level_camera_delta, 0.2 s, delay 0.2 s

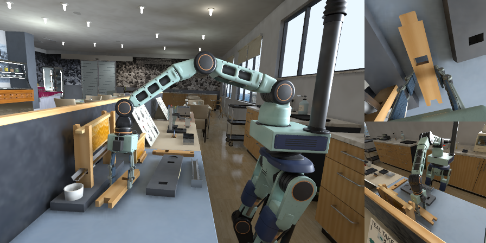R -217 362 708, -2 99 -11, 99 0 -14, 55. Base. Camera 408, 1 17 99, 100 -4 0

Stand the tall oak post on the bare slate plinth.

R507414521474499503490 B500500500
